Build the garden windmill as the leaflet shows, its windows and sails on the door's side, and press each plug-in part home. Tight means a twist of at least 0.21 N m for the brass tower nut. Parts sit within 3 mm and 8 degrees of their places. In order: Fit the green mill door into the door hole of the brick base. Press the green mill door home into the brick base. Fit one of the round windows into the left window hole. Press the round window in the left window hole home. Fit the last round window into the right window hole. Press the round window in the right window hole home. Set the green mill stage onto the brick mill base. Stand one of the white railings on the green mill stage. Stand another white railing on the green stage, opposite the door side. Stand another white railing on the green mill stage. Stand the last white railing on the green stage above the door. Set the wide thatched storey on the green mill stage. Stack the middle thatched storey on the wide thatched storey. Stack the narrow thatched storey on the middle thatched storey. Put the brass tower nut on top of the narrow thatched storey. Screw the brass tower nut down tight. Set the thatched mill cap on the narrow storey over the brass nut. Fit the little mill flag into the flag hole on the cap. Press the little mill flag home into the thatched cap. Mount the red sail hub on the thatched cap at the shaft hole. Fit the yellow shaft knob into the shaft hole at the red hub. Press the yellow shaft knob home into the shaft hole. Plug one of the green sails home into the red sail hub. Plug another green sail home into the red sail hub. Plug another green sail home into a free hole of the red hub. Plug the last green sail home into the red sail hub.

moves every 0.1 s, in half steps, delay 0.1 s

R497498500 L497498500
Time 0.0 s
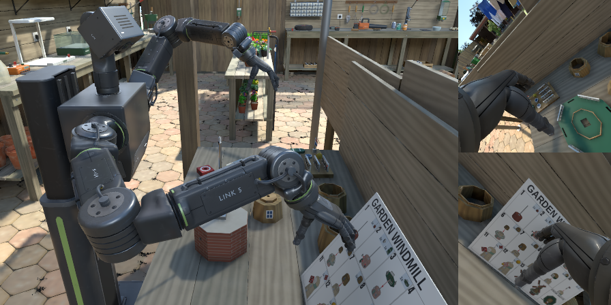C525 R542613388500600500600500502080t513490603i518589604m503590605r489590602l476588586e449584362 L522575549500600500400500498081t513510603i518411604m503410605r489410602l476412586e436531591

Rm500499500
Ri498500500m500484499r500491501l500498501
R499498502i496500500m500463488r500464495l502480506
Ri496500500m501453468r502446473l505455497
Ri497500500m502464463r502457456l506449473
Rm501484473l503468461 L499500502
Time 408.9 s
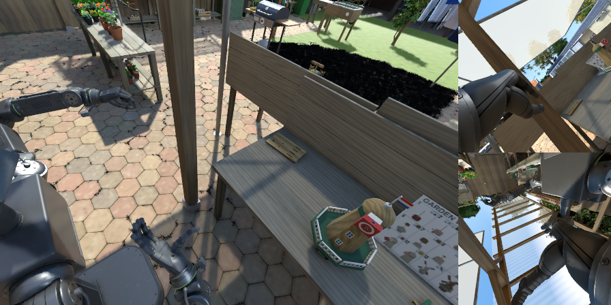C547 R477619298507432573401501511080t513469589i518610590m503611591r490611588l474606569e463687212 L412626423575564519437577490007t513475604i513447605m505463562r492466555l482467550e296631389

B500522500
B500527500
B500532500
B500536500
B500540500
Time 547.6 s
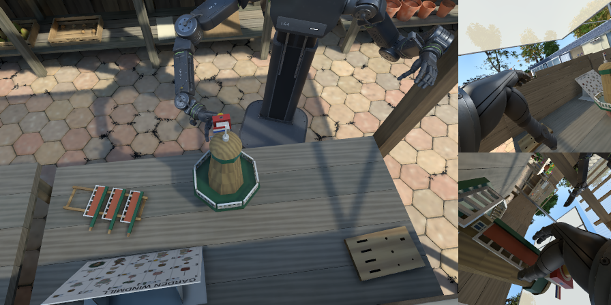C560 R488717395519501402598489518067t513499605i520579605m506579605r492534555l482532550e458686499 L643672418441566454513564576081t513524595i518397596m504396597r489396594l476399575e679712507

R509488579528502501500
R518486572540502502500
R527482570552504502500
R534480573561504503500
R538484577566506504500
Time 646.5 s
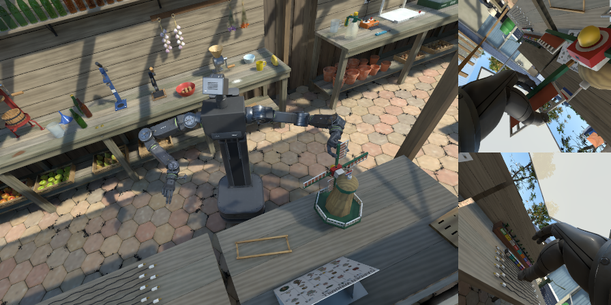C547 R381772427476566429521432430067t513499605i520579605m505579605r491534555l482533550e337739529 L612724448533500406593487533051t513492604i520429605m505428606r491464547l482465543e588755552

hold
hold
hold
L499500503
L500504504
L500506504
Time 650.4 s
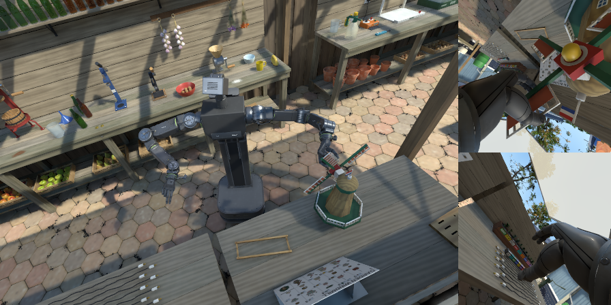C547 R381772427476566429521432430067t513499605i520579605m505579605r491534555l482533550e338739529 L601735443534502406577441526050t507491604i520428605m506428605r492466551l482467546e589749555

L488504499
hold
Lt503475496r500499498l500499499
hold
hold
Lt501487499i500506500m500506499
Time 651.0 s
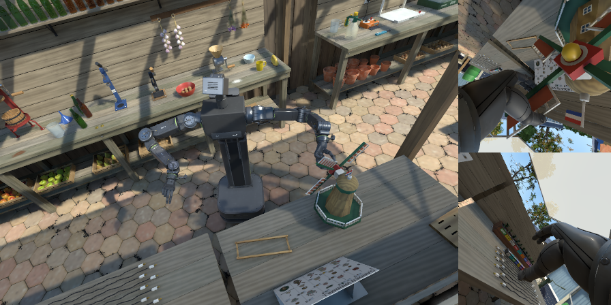C547 R381772427476566429521432430067t513499605i520579605m505579605r491534555l482533550e337738529 L599736442534502406569432523051t507491604i520428605m506428605r492464547l482465543e590747555

Lt501500500i500501500m500501500r500501501l500501501
Lt500501500i500499500m500499500
Lt500501500i500498500m500498500r500500501
Lt500501500i500497500m500497500
Lt500502500i500497500m500497500
Lt502507500i500494500m500494500r500500502l500500501
Lt504507500i500496500m499496500r500500503l501502502
Lt504505500m499498500r500500503l501501504
Lt503502500r500500503
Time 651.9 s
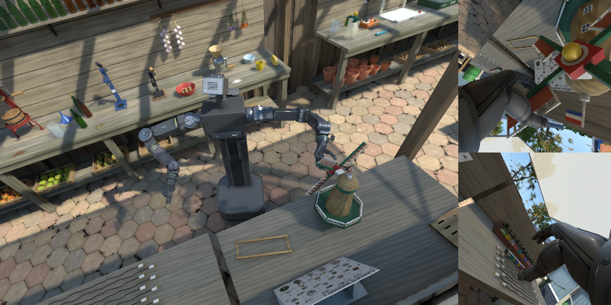C547 R381772427476566429521432430067t513499605i520579605m505579605r491534555l482533550e337738529 L599736442534502406569432523065t509499604i520421605m506421605r492465550l482467545e590747555

hold
Lt501500500r500500502l500500502
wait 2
L491498524r500501501l500500501
L484498547
L473496576e475536553
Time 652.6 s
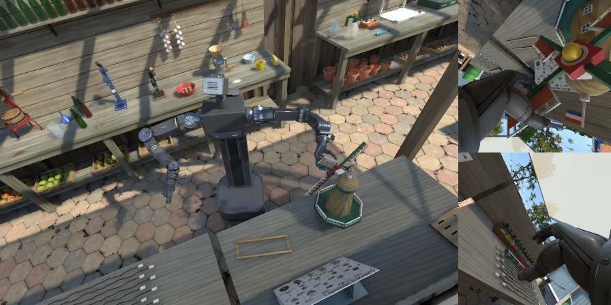C547 R381772427476566429521432430067t513499605i520579605m505579605r491534555l482533550e337738529 L598736443534502406569432523067t512501604i520421605m505421605r492465554l482467549e590748555

L467496594r500501501e467542563
L463496604e459544569
L462496605
L467498592
L472498574
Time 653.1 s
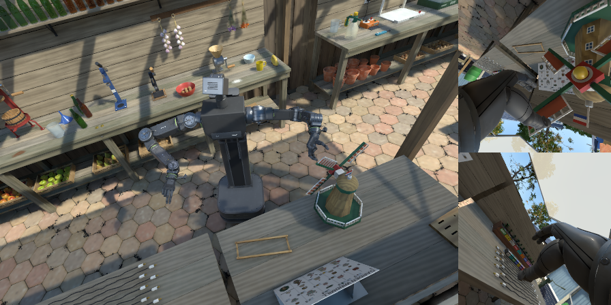C547 R381772427476566429521432430067t513499605i520579605m505579605r491534555l482533550e337738529 L592736461534502406569432524067t512501604i520421605m505421605r492466556l482467550e583757568

L484498547
L491498524
hold
hold
hold
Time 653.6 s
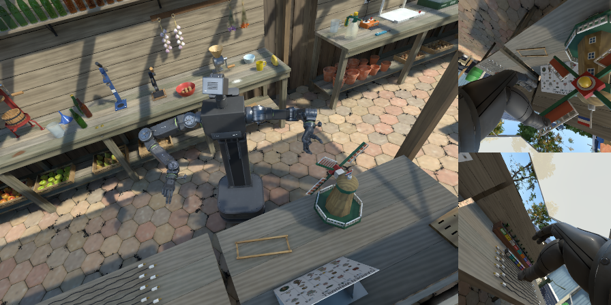C547 R381772427476566429521432430067t513499605i520579605m505579605r491534555l482533550e338739529 L588735471534502406569432523067t512501604i520421605m505421605r492466556l482467550e578761574

hold
hold
hold
hold
hold
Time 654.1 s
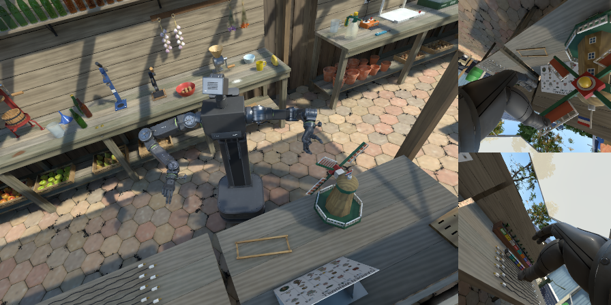C547 R381772427476566429521432430067t513499605i520579605m505579605r491534555l482533550e338739529 L588735471534502406569432523067t512501604i520421605m505421605r492466556l482467550e578761574

hold
hold
hold
hold
hold
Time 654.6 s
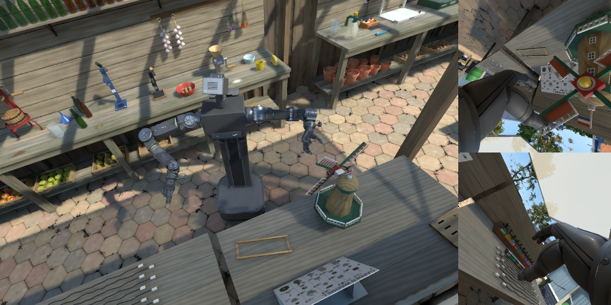C547 R381772427476566429521432430067t513499605i520579605m505579605r491534555l482533550e338739529 L588735471534502406569432523067t512501604i520421605m505421605r492466556l482467550e578761574

done
